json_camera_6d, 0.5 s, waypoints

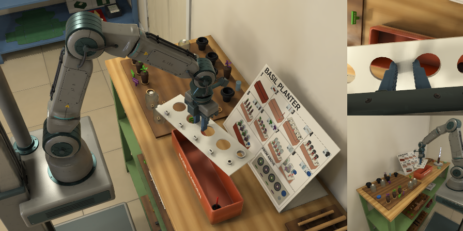R 89 29 1329, 2 69 73, 63 55 -54, 26. Base. Camera 1174, -1 -69 -73
{"arm": {"position": [0.089, 0.029, 1.329], "rotation": [0.775, -0.472, 0.420, 0.631, 0.553, -0.544], "gripper": 0.026}, "base": [0.000, 0.000, 0.000]}

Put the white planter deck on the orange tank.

{"arm": {"position": [0.098, 0.086, 1.340], "rotation": [0.931, -0.281, 0.235, 0.365, 0.666, -0.650], "gripper": 0.018}, "base": [0.000, 0.000, 0.000]}
